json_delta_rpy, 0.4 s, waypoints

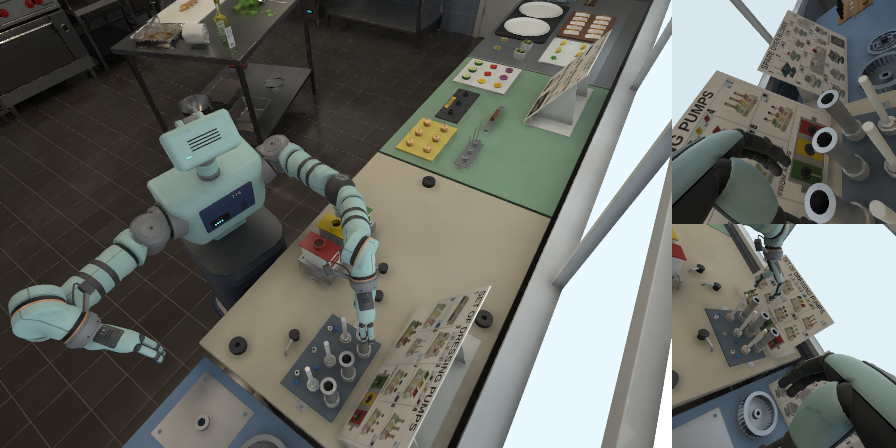R 481 -380 302, 0 0 -100, 82 58 0, 64, tips 13 1 105, 20 77 105, 5 77 105. L 711 22 174, 0 0 -100, -84 54 0, 56, tips 12 -5 105, 20 -74 105, 5 -73 105. Base. Camera 983 -240 1019, -51 39 -77, 67 74 -7

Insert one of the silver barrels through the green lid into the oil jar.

{"right": {"position": {"x": 0.1, "y": -0.1, "z": 0.0}, "rotation": {"roll": -0.1, "pitch": 0.0, "yaw": 0.0}, "thumb": {"thumb_x": 0.1, "thumb_y": -0.8, "thumb_z": 0.0}, "index": {"index_x": 0.0, "index_y": 0.2, "index_z": 0.0}, "middle": {"middle_x": 0.0, "middle_y": 0.2, "middle_z": 0.0}}, "left": {"position": {"x": 0.0, "y": -0.1, "z": -12.6}, "grip": 0.59, "thumb": {"thumb_x": 0.0, "thumb_y": -4.0, "thumb_z": 0.0}, "index": {"index_x": 0.0, "index_y": 4.0, "index_z": 0.0}, "middle": {"middle_x": 0.0, "middle_y": 5.0, "middle_z": 0.0}}}
